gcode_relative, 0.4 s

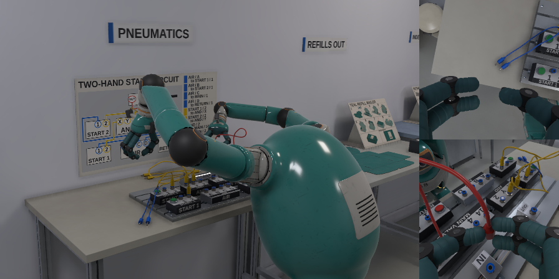R 488 -112 1007, -45 69 -56, 83 55 1, 6, tips 0 -13 130, 12 11 131, -12 11 131. L 347 421 1102, 28 0 -96, 0 -100 0, 21, tips 0 20 130, 12 -19 131, -12 -18 130. Base. Camera -709 1297 1489, 64 -73 -24, -75 -66 2

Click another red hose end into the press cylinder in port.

T1 G91 G1 X3.1 Y5.0 Z-19.9 A2.4 B0.5 C0.2 S0.0
T1 M100 (index) 0.0 1.4 0.5
T1 M100 (middle) 0.0 2.0 1.0
T2 G91 G1 X0.0 Y0.0 Z0.0 A0.0 B0.0 C0.0 S21.2
